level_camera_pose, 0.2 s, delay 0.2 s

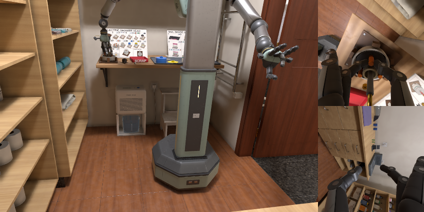R 502 175 892, -13 30 -95, 10 -95 -31, 44, tips 0 -31 145, 23 102 129, 0 30 147, -23 102 129. L -457 274 1924, 1 100 0, -62 1 78, 9, tips 0 15 144, 23 -87 141, 0 -12 146, -23 -81 144. Base. Camera 1220, 1 37 93, 100 -4 0
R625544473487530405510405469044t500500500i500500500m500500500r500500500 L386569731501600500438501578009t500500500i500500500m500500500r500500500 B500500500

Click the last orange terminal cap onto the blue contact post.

Rt500499500m500500499r500499501 L386570731501600500438501578000t500492497i500497499m500512494
